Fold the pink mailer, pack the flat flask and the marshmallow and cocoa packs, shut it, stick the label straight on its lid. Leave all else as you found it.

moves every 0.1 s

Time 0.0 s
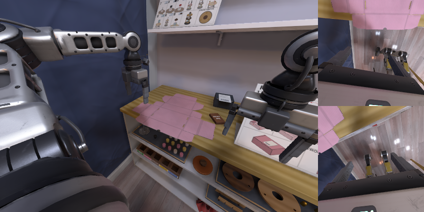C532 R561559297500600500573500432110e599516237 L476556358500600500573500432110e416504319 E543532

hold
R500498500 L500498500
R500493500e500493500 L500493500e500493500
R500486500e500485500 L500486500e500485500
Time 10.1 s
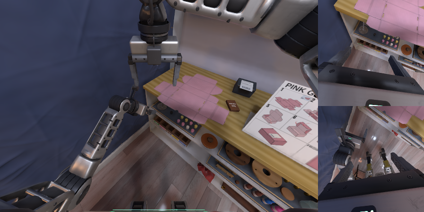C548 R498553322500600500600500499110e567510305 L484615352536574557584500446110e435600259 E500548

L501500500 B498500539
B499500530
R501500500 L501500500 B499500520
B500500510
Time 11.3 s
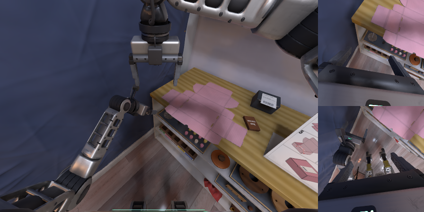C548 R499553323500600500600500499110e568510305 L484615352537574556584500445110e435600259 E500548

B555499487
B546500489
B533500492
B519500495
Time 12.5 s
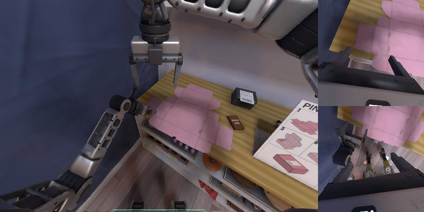C548 R499553323500600500600500499110e568511305 L484615352537574556584500445110e436600260 E500548

L501500500 B501500424
B500500423
B500500424
B500500428
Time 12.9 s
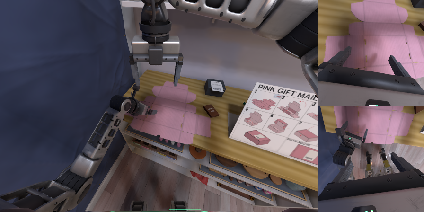C548 R499553323500600500600500499110e568511305 L485615352537574556584500445110e436600260 E500548

B500500435
B500500445
B500500455
L499500500 B500500467
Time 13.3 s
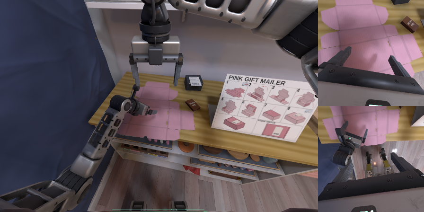C548 R499553323499600500600501499110e568511305 L485615352536574556584500445110e436600260 E500548

R499500500 B500500480
L498500500
hold
R499500500
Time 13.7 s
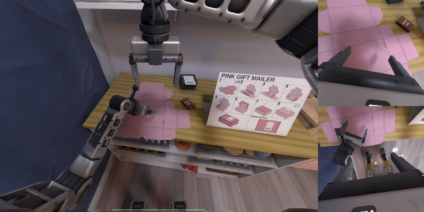C548 R499553323499600500600501499110e568511305 L484615352536574556584500445110e435599259 E500548

hold
hold
hold
R499500499
R497501497498502502500
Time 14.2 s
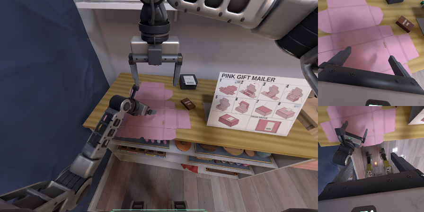C548 R498553322499600500600501499110e568510305 L484615352537574556584500445110e435599259 E500548

R492502494496504505500
R488503491494506508500
R483503487491509511500e504507501
R478502483488512514500e506508501
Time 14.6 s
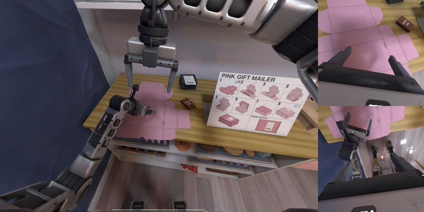C548 R494554319488599492599511490110e569513305 L484615352537574556584500445110e435600259 E500548

R474500480484515516500e507511501
R470495477480518518500e506516502
R468489476476521519500e507520502
R467482476471523519500e509520501
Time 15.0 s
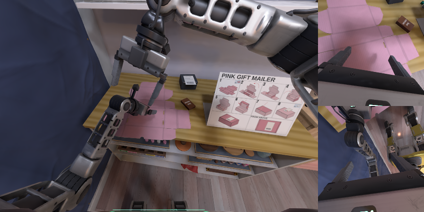C548 R479551308455584470584528454110e571519306 L484615352537574556584500445110e435600259 E500548

R467475478466525519500e510520500
R468467482460527518500e511522499
R471459490454528517500e510526498
R477453500449529516500e512528497
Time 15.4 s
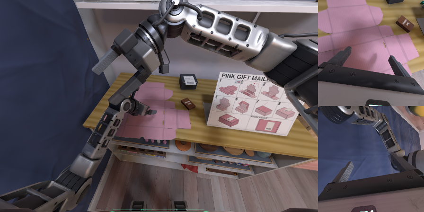C548 R466536302422543455552504415110e576528306 L484615352537574556584500445110e435600259 E500548

R483449511443528515500e512526496
R491449524438526514500e513528494
R499454538434524513500
R508462550430521513500
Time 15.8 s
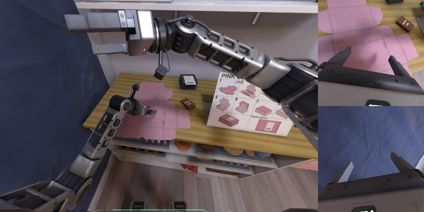C548 R464516314404489475526433430110e581540303 L484615352537574556584500445110e435600260 E500548

R517474560427519513500
R524490566425516514500
R530507569425515516500
R535525568425514517500
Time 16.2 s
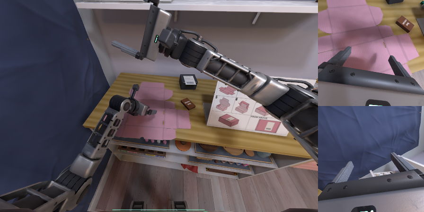C548 R475514342409467526538410519110e587551298 L484615352537574556584500445110e435600259 E500548

R538541562425513518500
R539556552427513519500e511525483
R538568540430514520500e511522483
R537575527432515519500e511519483
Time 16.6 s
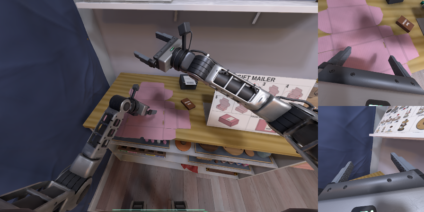C548 R492539362425494566566481573110e592561291 L484615352537574556584500445110e435599259 E500548

R536579512435515518500e511518482
R534580498439516517500e510517482
R533578490442518516500
R532574487446519516500
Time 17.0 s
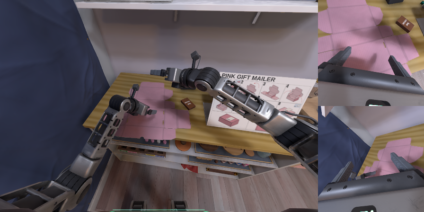C548 R506572361438539568575555537110e596568283 L484615352537574556584500445110e435599260 E500548

R532569487450520516500
R530563486455521515500
R527555484460521513500
R524548482465519512500e501514483
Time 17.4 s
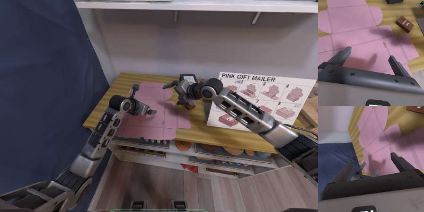C548 R518598354445565552561574472110e598575276 L484615352537574556584500445110e435599260 E500548

R520540482470517510500e501513484
R516532482475514508500e501510487
R512525484480511506500e501506490
R509518488485508504500e501504492
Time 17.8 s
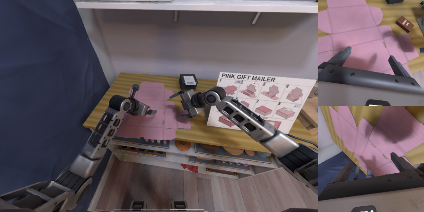C548 R524610347445574539546566440110e599579270 L484615352537574556584500445110e435599260 E500548

R506512492490506503500
R503506496495503501500
R501502498498501500500
hold
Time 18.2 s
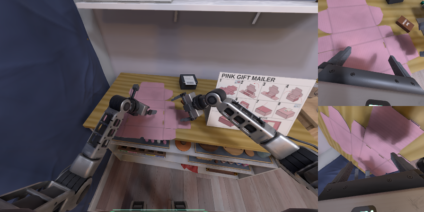C548 R526613345445576535540560431110e599580268 L484615352537574556584500445110e435600259 E500548

hold
R496519506501500500460 L486522495500497500500
R490537512501499500460 L474542491500495500500
R479544509500499500460 L478542493
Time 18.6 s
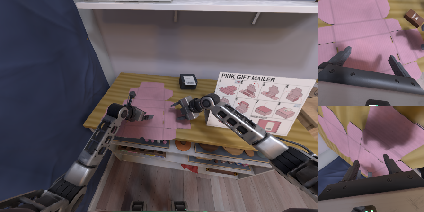C548 R523623348445576535540561432070e595583269 L478626349534574558586500449110e433601254 E500548

R473537504501500500460 L491528498
R480528500500500500460 L499519500
R493518500500500499463 L500516499
R500512500 L500513499
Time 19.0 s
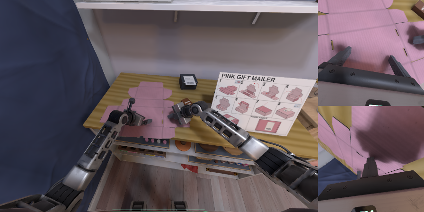C548 R516634348445576535541560432000e587587270 L477634349534574558586500449110e432601251 E500548

R500509500 L500512500
R500506500 L500510499499499500500
hold
hold
hold
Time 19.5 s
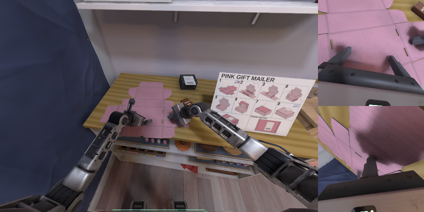C548 R516634349445576536541561432000e587588270 L477634350535573559586500449110e432602251 E500548

R495505494 L495510495498500501500
R490506489 L490511490497501501500
R485506484497499500500 L485511486
R483506482495497499500 L483511484497501501500
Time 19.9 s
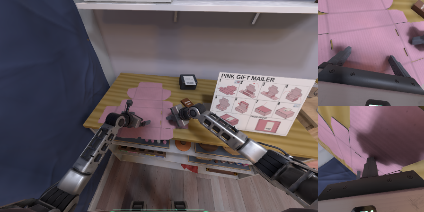C548 R513634346445576535541561432000e586589269 L474634347536573559586500448110e428601248 E500548

R481506479494496499500 L481511482497501501500
R479506478494496498500 L479511481497501501500
R478506476494495498500 L478511480497502501500
R478506476494495498500 L478511480
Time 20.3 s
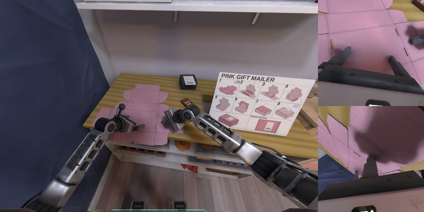C548 R505634338445579528545556431000e583590269 L465634341537572558584500446110e420600241 E500548

R478506476494497499500 L479511480497501502500
R479506477495498499500 L479511480497501502500
R479506478 L480511481497502501500
R481506480e493504497 L482511483
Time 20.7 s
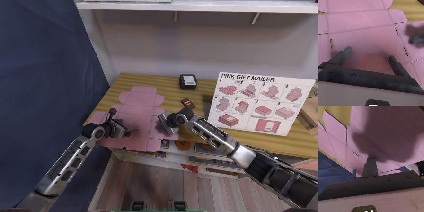C548 R497634330445580523548553430000e579592268 L457634333539572557583500444110e412597234 E500548

R484506482 L485511485e492496486
R487506485 L488511487497500502500e495497488
R491506490 L492511491e497498493
Le500500497
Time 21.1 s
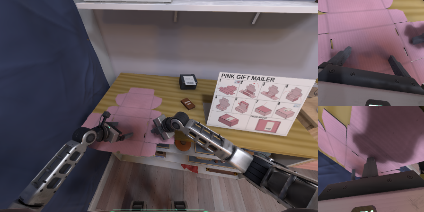C548 R492634325445580523548553430000e578593267 L452634329539573556582500443110e408594230 E500548

L499511498498500501500
hold
hold
R507493507494504502500
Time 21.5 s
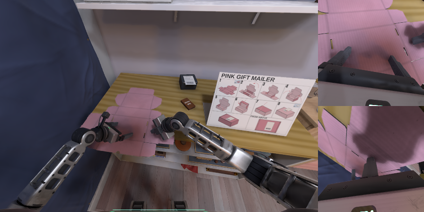C548 R491634325445580523548553430000e577593267 L452634329540572557582500443110e407594229 E500548

R516481517490510506500
R524472527484519512500
R525471530479525516500
R526473535477529518500 L500508498499500503500
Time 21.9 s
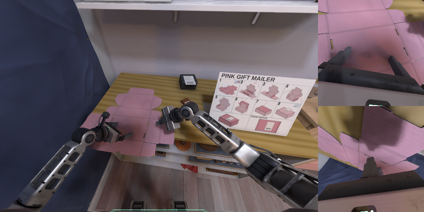C548 R499626332439577520526544414000e581592268 L452634329540572557582500443110e407594229 E500548

R526476540476529518500 L500506498501500504500
R526482544476529518500 L500506498503499505500
R523488546477529518500 L500505499504499505500
R517502545477530518500 L500505499504499505500
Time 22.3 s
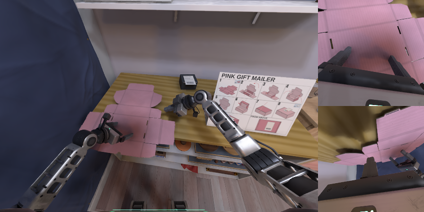C548 R510617349429566524478511403000e579590272 L452634328536571560582506444110e409595227 E500548

R509514543478529517500 L500505499504499504500
R499526535483522513500 L500505499504499504500
R489530526489515509500 L500505500503499504500
R474526517495508504500 L500506500501499503500
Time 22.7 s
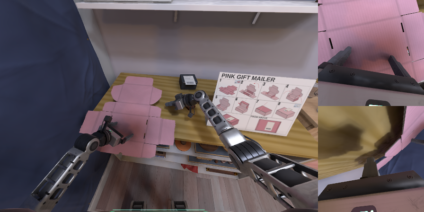C548 R512625366425557533445474420000e568589278 L452634328531568566583515446110e411596224 E500548

R461518512
R455510510
R458506509
R473499508500500499500 L500507500497501498500
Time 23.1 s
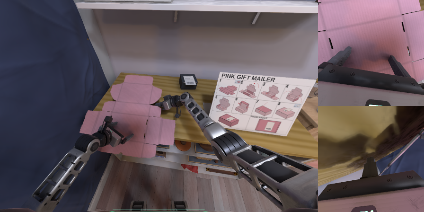C548 R497630370425556534444473422000e555585284 L452634328530568567583516446110e412596223 E500548

R488492506501500500500 L500508501494502495500
R492482499509499504500e506508491 L499510500493502494500
R487472492517497509500 L500512500493501494500
R486470484519491509500 L500514499493501494500
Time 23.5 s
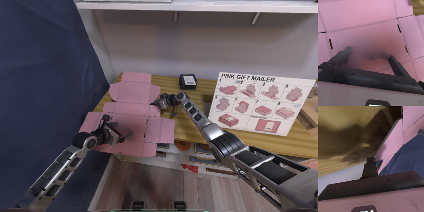C548 R489623371421548539446479418000e555588281 L452634329536569563582508444110e408594226 E500548

R487471479518486506500 L500516498493501494500
R490475476515483502500 L500517498
R491478472513480498500
R492482468514478494500
